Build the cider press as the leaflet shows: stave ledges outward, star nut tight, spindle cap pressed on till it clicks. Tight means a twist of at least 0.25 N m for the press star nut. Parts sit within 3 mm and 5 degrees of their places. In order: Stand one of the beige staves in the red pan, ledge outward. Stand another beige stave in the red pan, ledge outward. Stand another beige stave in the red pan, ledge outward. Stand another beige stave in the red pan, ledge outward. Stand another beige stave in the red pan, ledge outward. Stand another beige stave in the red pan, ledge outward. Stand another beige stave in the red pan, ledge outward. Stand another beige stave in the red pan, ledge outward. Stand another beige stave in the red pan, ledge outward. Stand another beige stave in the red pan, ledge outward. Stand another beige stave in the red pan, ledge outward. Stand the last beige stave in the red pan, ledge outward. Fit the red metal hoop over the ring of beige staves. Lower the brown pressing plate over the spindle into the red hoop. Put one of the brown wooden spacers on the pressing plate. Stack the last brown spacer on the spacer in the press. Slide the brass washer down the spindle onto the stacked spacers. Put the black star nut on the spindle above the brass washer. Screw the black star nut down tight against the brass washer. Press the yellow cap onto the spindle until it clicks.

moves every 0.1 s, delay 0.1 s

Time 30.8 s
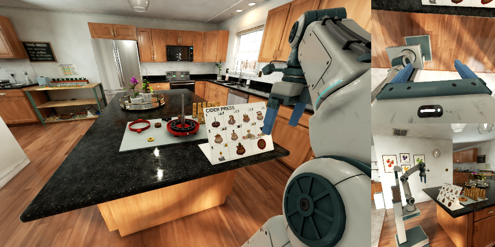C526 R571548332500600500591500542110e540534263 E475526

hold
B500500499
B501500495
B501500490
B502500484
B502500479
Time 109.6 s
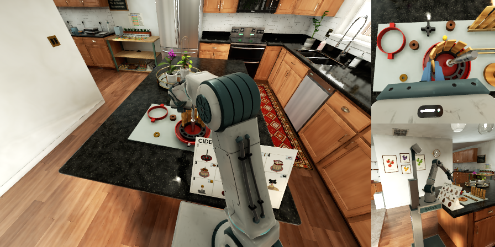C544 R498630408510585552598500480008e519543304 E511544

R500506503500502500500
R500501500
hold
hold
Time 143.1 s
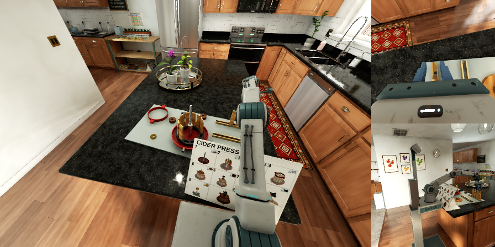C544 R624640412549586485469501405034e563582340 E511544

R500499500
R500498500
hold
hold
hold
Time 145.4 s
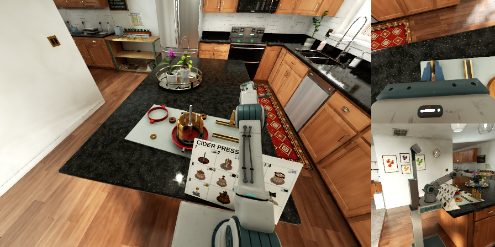C544 R624646413550585485470501405008e563583340 E511544

R499482493501496500500
R493484485500489500500
R486486478499483500500
R473487475500478500500
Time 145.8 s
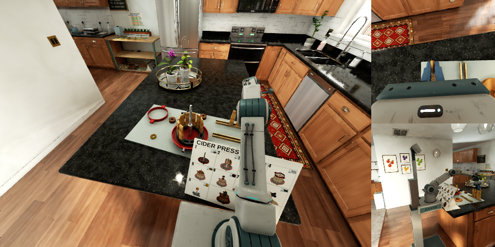C544 R622638408551586491481501402008e557567332 E511544

R462489477500475500500
R450491480499474500500
R441493483499474500500
R437494485499474500500
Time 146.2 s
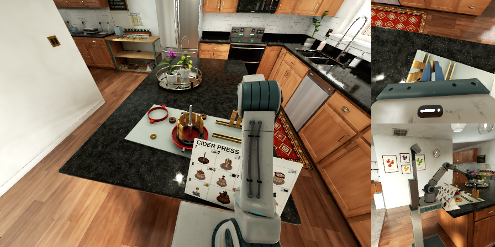C544 R604634400551585510518501402008e546547316 E511544

R437494487499474500500
R438495488499474501500
R437496488500474501500
R437497488500474500500
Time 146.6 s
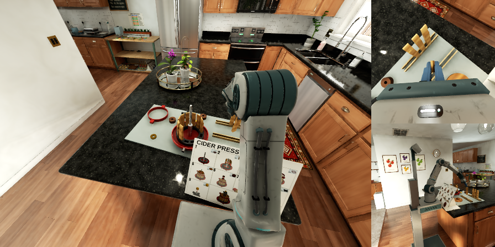C544 R577632394543585529554501416008e540536300 E511544

R437498488500474500500
R437499490499474500500
R438499493499475500500
R441499496500477500500
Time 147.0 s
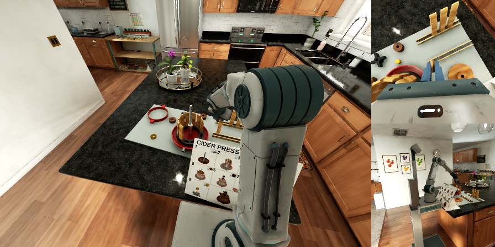C544 R550631390530585543582500443008e536532291 E511544

R447501498500480500500
R461504500500486501500
R476506501500492501500
R489505501500496500500
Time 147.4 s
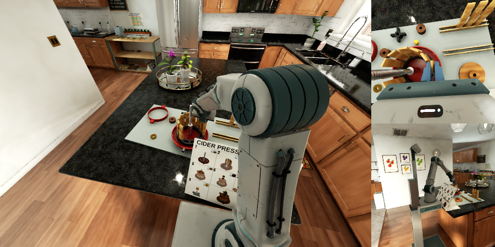C544 R530632389518585549594500466008e534532290 E511544

hold
hold
hold
hold
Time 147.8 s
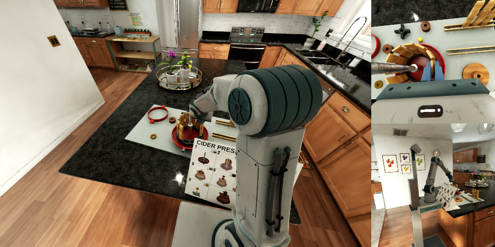C544 R528633389517585550595500468008e534532290 E511544

hold
R501501499
R502502499
R501504500
R501505500
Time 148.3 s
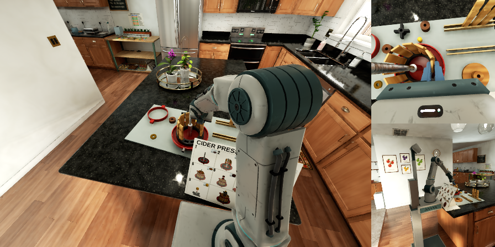C544 R528634389517585550595500468008e534532291 E511544

R500505500
R500505499
R500506500
R501506500
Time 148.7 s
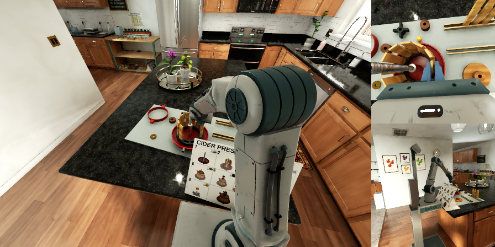C544 R528636389517585550595500468008e533533292 E511544

R500506500
R500506499
R500506499
R500505500
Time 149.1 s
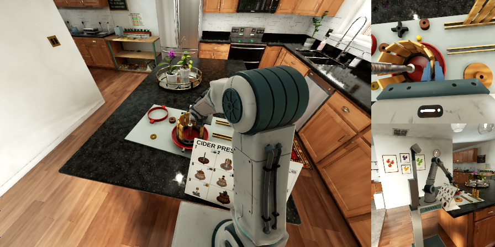C544 R529639389517585550595500468008e532534293 E511544

R500505500
R500506500
R500506499
hold
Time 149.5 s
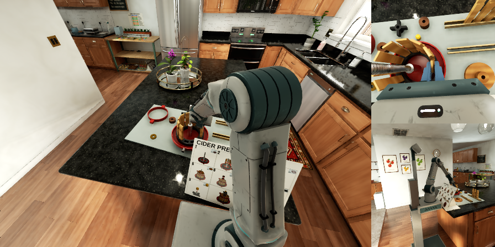C544 R529641389517585550595500468008e531534294 E511544

hold
hold
R500501500500500500515
R500501500500500500510
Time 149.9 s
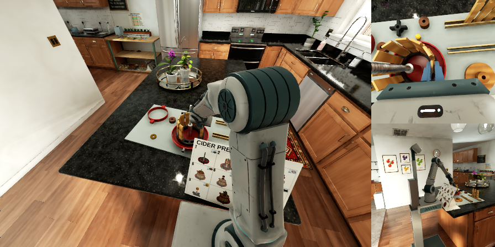C544 R528641389517585550595500468022e531534294 E511544

R500500500
hold
hold
R500500500500500500505
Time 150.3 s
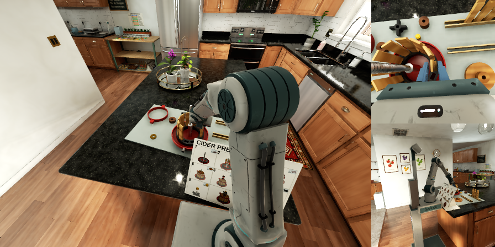C544 R528641389517585550595500468018e531534294 E511544

R500498500
R500489500
R501480500500501500500
R504480499500502500500
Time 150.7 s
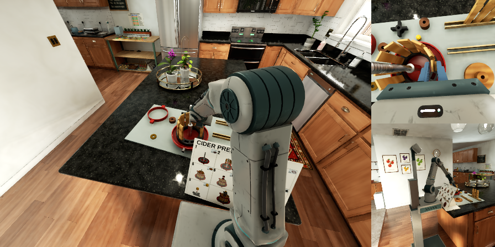C544 R529636389518585550594500467018e532533292 E511544

R510483499500505500516
R523485499500511500500
R537486500500518501500
R549489506500525501500e507502508
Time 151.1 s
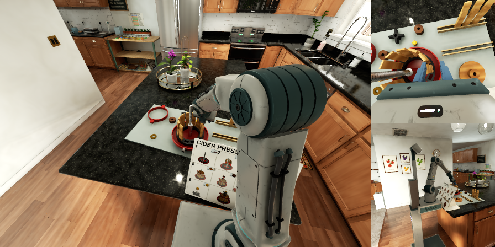C544 R538630389525585547588501453034e535531289 E511544

R555494514499530500500
R558498520499532500500
R559500522500532500500
R559501522500531499500
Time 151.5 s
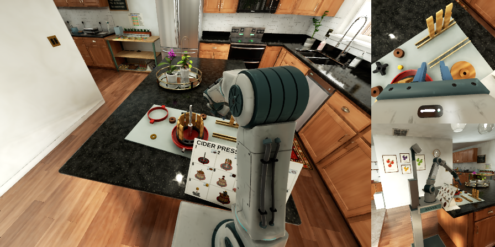C544 R562629396542586530558501418034e537537301 E511544

R559503522500531499500
R559505522500531500500
R559507522501530500500
R558509523501529500500
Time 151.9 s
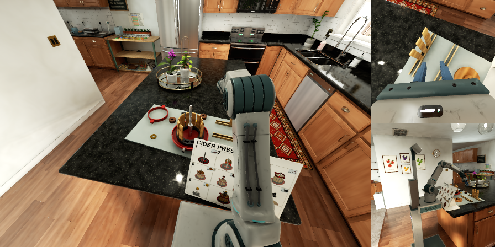C544 R588630405551586508515501401034e541550319 E511544

R555510523500528500500
R550512522500526499500
R542514520501523499500
R528515514501516500500
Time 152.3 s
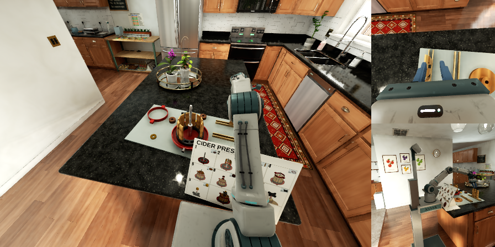C544 R609636414550586488476500403034e553575338 E511544

R516514508500508500500
R506507503500503499500
hold
hold
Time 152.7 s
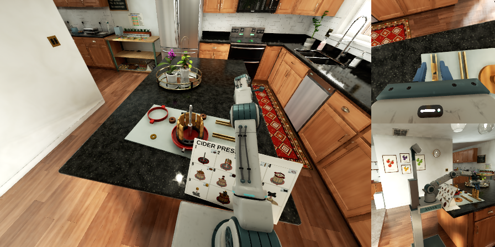C544 R613640416549586484468500405034e558584342 E511544

hold
R499507502501500500500
R498515503502500500500
R499517502
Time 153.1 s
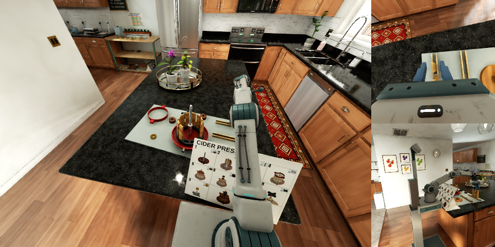C544 R613643417549586485468502405034e558585342 E511544

R500514501
R500511500
R500508500
R500505500
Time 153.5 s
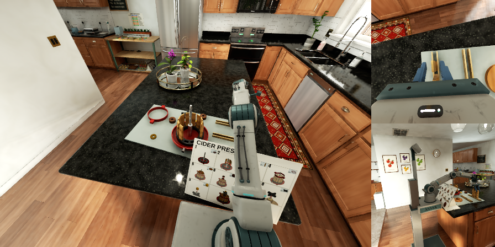C544 R613647417549586486469502405034e557586342 E511544

hold
R500501500
R500500499500499500466
hold
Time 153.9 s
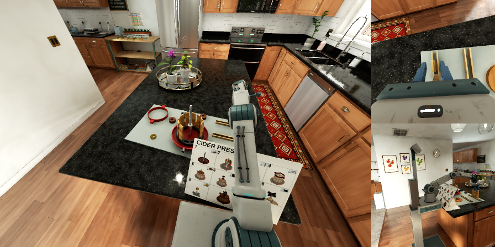C544 R613648417549586486469502405032e557586342 E511544

R500500500500500500500
hold
hold
hold
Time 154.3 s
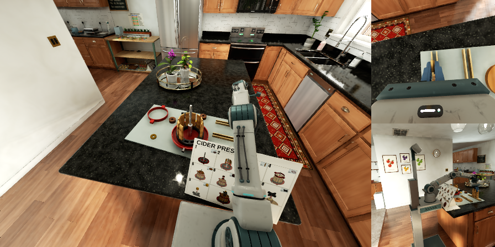C544 R612648417549586485469501405008e557586343 E511544

R500490501
R500481500
R500478498501499500500
R499482493501497499500
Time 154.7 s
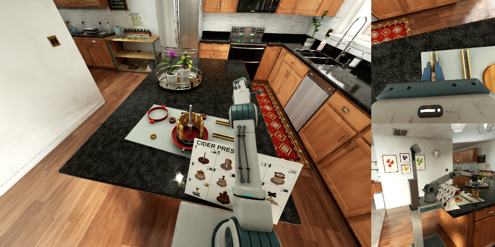C544 R612642416549586486469502405008e557583341 E511544

R494484482500493500500
R488484470500489500500
R478485463500486500500e478438461
R468487460499483500500
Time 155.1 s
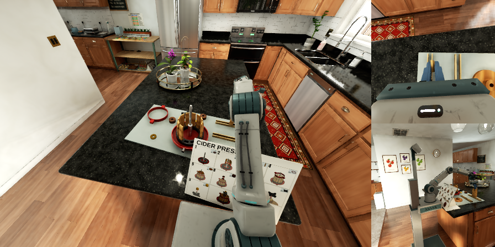C544 R608636406551586494484503401008e549562330 E511544

R457490464499482500500
R449491468499482500500
R443493473499483500500
R442494476499483501500
